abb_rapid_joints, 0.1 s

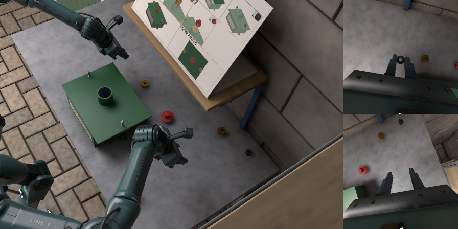R joints 93 44 -103 95 -115 62 60, 592 -217 149, 50 -1 -87, -1 -100 0, 45. L joints 91 46 -112 90 60 -50 -116, 606 270 94, 53 3 -84, 7 -100 1, 21. Torso joints 405. Base. Camera 293 -636 1173, 28 46 -84, 90 -44 6
T_ROB_R: MoveAbsJ [93.0,44.0,-103.3,95.0,-115.0,61.6,60.4], vmax, fine, tool0;
T_ROB_R: g_MoveTo 44.5;
T_ROB_L: MoveAbsJ [91.3,46.4,-112.2,90.0,60.2,-49.6,-116.4], vmax, fine, tool0;
T_ROB_L: g_MoveTo 21.1;
Set_torso [405.2];
Set_base [0.0,0.0,0.0];

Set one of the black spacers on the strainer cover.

T_ROB_R: MoveAbsJ [93.3,44.0,-103.2,95.0,-114.8,61.8,60.2], vmax, fine, tool0;
T_ROB_L: MoveAbsJ [95.4,50.0,-113.1,98.9,59.6,-53.7,-113.1], vmax, fine, tool0;
T_ROB_L: g_MoveTo 15.3;
Set_torso [402.5];
